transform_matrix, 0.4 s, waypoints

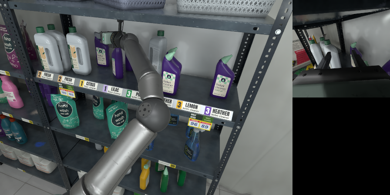R 653 214 1015, 51 86 -4, 86 -51 -8, 62. Base. Camera -143 -283 1240, 80 26 -54, 33 -94 3
matrix: 0.091 0.858 0.506 0.653 -0.005 -0.508 0.862 0.214 0.996 -0.081 -0.042 1.015; gripper: 0.062
base: 0.000 0.000 0.000

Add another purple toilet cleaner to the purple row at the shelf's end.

matrix: 0.327 0.926 0.192 0.688 0.223 -0.273 0.936 0.104 0.918 -0.263 -0.296 0.972
